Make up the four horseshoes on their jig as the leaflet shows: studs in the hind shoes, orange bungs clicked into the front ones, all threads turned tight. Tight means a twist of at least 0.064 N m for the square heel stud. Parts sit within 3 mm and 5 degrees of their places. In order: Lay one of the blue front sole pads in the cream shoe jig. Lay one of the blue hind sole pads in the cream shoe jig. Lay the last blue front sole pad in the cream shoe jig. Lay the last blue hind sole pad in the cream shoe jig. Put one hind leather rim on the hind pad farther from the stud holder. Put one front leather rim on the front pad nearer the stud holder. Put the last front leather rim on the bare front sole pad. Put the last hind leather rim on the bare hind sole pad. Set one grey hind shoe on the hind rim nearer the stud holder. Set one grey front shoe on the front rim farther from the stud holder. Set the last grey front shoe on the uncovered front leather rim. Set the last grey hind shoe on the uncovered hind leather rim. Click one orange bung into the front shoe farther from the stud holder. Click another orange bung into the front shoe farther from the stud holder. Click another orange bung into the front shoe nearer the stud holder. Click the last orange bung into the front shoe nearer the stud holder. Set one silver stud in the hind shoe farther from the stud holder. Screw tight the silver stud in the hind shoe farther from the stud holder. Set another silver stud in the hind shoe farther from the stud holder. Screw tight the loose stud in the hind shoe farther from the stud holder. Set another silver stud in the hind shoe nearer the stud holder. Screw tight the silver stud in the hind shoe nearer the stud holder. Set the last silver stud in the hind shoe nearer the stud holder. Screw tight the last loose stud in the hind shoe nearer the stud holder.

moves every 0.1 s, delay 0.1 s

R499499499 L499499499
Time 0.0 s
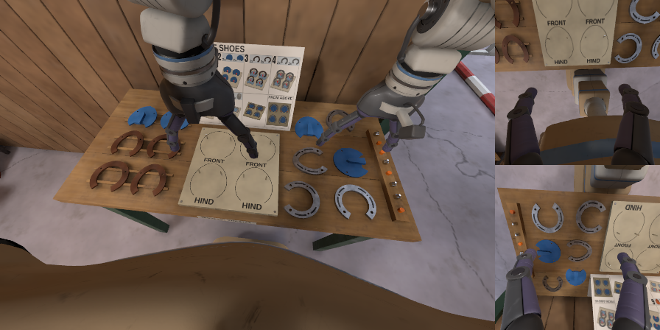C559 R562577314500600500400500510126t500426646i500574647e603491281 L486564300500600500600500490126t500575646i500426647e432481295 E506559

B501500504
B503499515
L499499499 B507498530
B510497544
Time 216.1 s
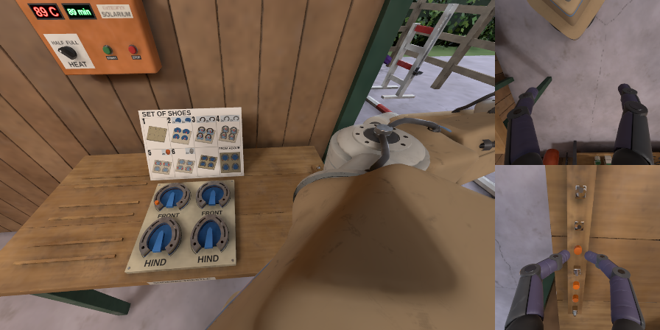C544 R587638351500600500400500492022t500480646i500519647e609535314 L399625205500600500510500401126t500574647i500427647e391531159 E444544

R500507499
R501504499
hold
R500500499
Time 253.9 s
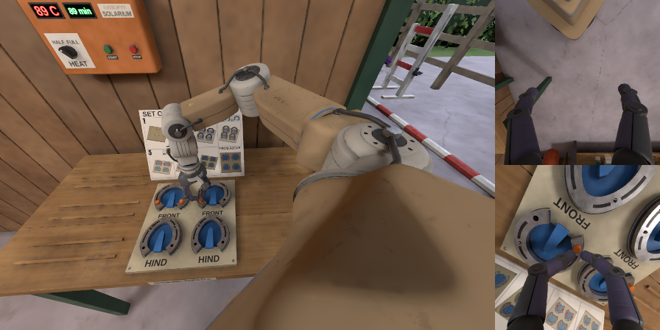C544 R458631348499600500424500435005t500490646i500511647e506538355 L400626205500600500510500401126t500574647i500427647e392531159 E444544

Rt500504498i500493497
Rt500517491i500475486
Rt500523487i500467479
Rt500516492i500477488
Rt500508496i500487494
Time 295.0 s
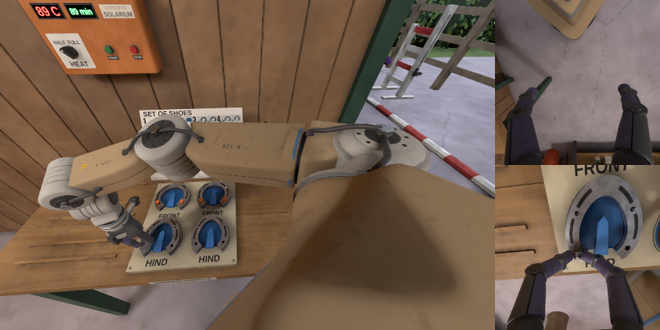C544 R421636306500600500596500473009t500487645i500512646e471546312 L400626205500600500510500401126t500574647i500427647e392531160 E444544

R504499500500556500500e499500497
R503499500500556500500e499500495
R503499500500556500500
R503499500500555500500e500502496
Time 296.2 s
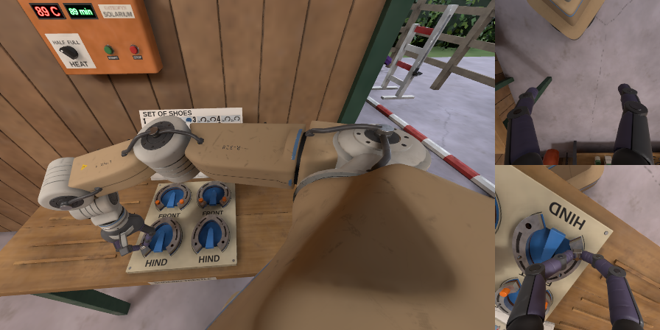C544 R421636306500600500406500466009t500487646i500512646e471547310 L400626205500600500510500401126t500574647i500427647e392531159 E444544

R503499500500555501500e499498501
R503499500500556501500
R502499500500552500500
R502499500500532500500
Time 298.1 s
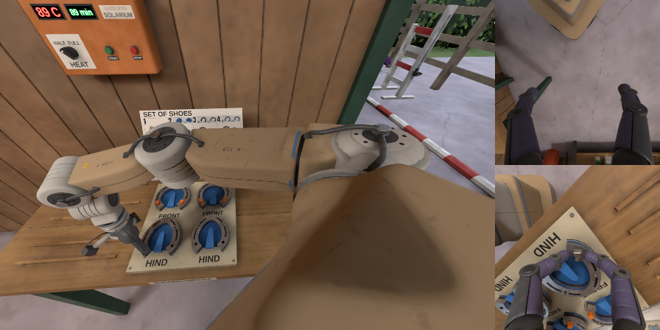C544 R421636306500600500418500557025t500479646i500520646e471548310 L400626205500600500510500401126t500574647i500427647e392531159 E444544

R503498500500445500500
R503497500499444500500
R503498501500444500500
R503498501500445500500
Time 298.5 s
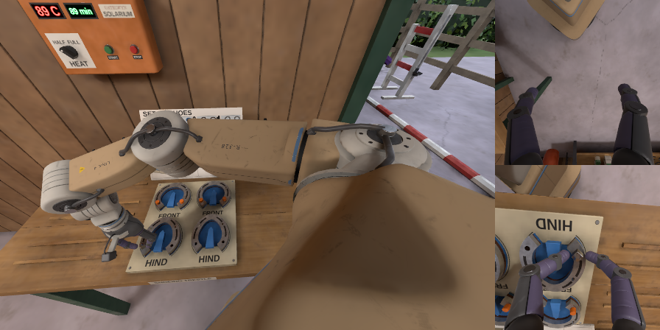C544 R421635306500600500405500468025t500479646i500520646e471543312 L400626205500600500510500401126t500574647i500427647e392531159 E444544

R503498500500445500500
R502498500500443500500
R502499500499444500500e500499497
R502498500499443500500e501502498
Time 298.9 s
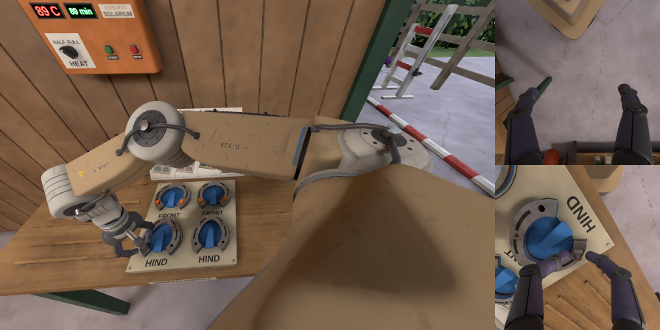C544 R421635306500600500461500408025t500479646i500520646e471540312 L400626205500600500510500401126t500574647i500427647e392531159 E444544

R503498500500443500500e500503498
R503498500500444501500
R503499500500444500500e500502497
R502498501500444500500
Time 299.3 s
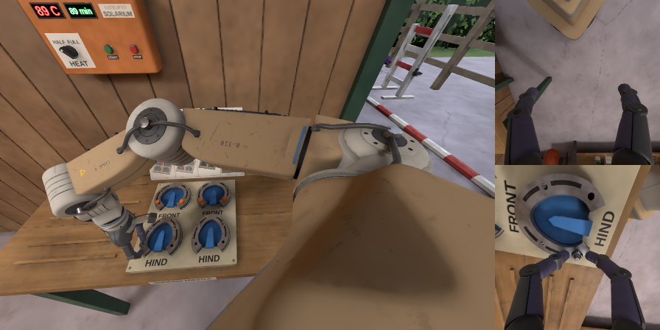C544 R422635306500600500543500410025t500479646i500520646e471539312 L400626205500600500510500401126t500574647i500427647e392531159 E444544

R502499500500443500500e498503496
R502498500500444501500e499504499
R502498500500444501500e500502500
R503498501500443500500e498501497
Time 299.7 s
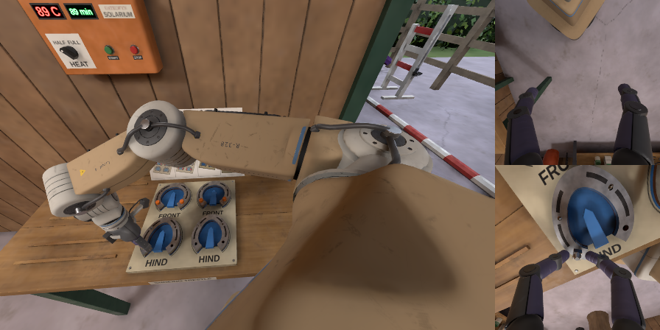C544 R421635306500600500597500475025t500479646i500520646e471540312 L400626205500600500510500401126t500574647i500427647e392531159 E444544

R503499501500444500500e500502498
R502498500500445500500e499502496
R502499500500444500500e500502496
R502499500500448501500e499500499
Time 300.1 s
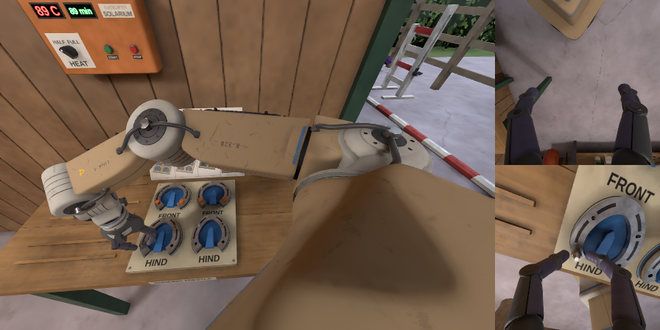C544 R422635306500600500582500557025t500479646i500520646e471539312 L400625205500600500510500401126t500574647i500427647e392531159 E444544

R502499500500468501500
R502498500500488500500
hold
hold
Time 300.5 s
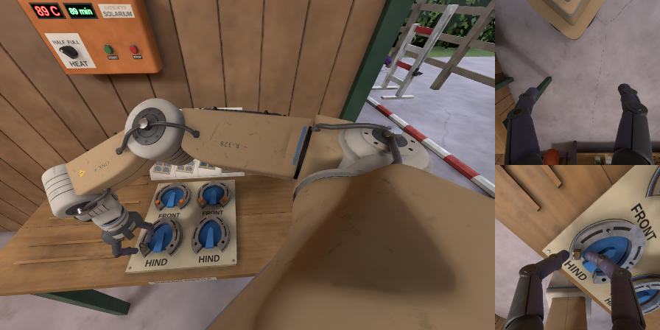C544 R422635306500600500563500578025t500479646i500520646e471539312 L400626205500600500510500401126t500574647i500427647e392531159 E444544

Rt500504500i500495500
hold
Rt500504500
Rt500504500i500495500
Rt500504500i500495500
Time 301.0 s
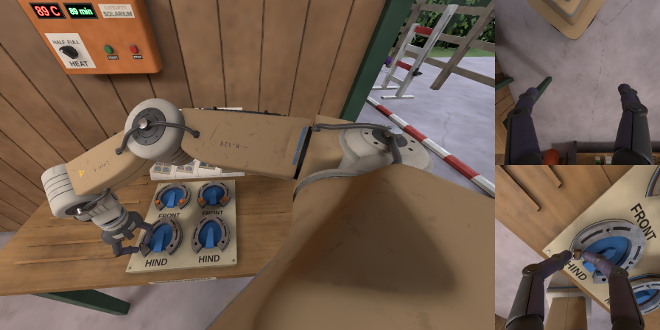C544 R421635306500600500563500578015t500484646i500515646e471539312 L400626205500600500510500401126t500574647i500427647e392531159 E444544

Rt500504500i500495500
Rt500501500i500499500
Rt500504498i500493497
Rt500508496i500487494
Rt500511495i500484492
R503499500500504500500i500485493
R502499500500524500500
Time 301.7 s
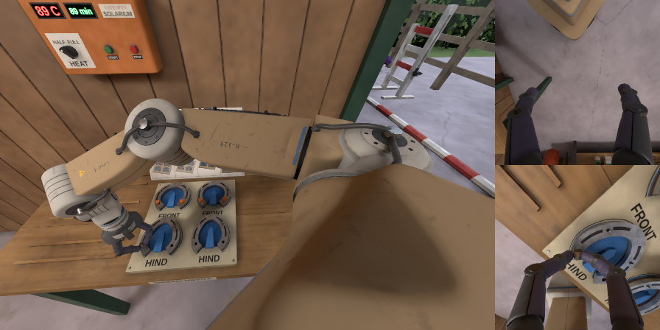C544 R422635306500600500563500577009t500486645i500512646e471539312 L400626205500600500510500401126t500574647i500427647e392531159 E444544

R502498500500545500500
R503498500500554501500
R503499500500557501500
R503498500500556500500
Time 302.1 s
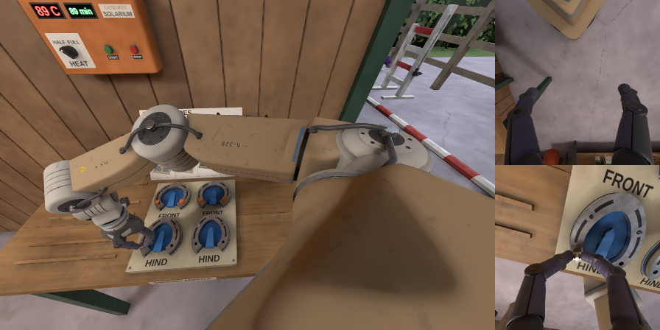C544 R421635306499600500599501511009t500486645i500512646e471543313 L400626205500600500510500401126t500574647i500427647e392531159 E444544

R503498500500558499500
R502499500500556500500e498506493
R503499500500557500500
R503498500500557500500e499500496
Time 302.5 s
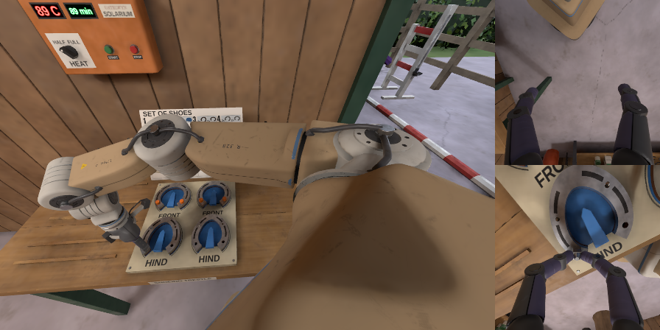C544 R421635306500600500572500431009t500486645i500512646e471546311 L400626205500600500510500401126t500574647i500427647e392531159 E444544

R503499500500556500500e499498497
R503498500500557500500
R503498500500557500500e500502496
R503499500500556500500e499498497
